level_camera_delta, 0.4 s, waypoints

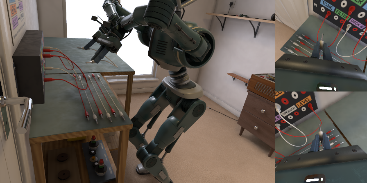R -253 248 1081, -70 71 -4, -5 0 100, 12. L -157 243 840, -51 71 -49, -68 0 73, 12. Base. Camera 448, 4 41 91, 99 -11 0

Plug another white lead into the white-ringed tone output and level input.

R428489467500463501488 L379458527501537501488 B500500500
